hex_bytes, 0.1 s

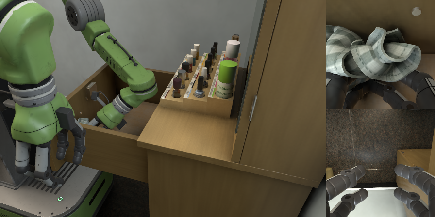R -184 353 320, 0 100 0, 31 0 95, 37, tips 19 -27 147, 18 27 147, -18 26 147, -18 -27 146. L -235 546 603, -71 67 -23, 13 44 89, 0, tips 18 4 148, 18 -8 147, -18 -15 148, -18 -8 142. Base. Camera 564, 1 57 82, 100 -1 0

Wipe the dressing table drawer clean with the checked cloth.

80180D7FA800800800B3E8008008008008008008008008008008008007F97D881D80D7FF810FFF8008008008008008008007F780C8008008007FF806803
